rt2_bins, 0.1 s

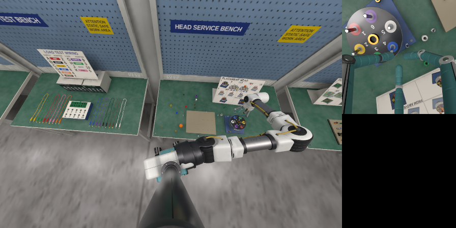R 243 -736 175, 0 0 -100, 99 11 0, 20, tips 0 -18 198, 14 8 198, -14 8 198. Base. Camera 27 -29 1179, 35 -9 -93, -26 -96 -1

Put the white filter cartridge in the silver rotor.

0 128 127 128 128 128 128 212 128 128 128 128 128 128 128 128 128 123 130 131
